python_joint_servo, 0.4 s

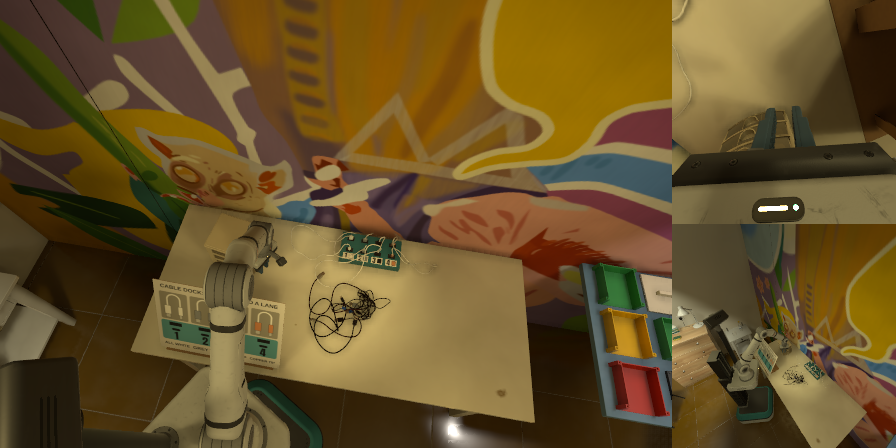R joints -35 40 100 5 45 -65, 490 317 880, -11 -1 -99, -99 -11 11, 19. Torso joints 511. Base. Camera 173 -166 2194, 41 26 -87, 62 -78 6
arm.servo_j([-0.612, 0.703, 1.742, 0.080, 0.790, -1.129])
arm.gripper.move(0.019)
torso.move(0.511)
base.move(0.000, 0.000, 0.000)

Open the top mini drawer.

arm.servo_j([-0.482, 0.778, 1.636, 0.399, 0.965, -0.704])
arm.gripper.move(0.025)
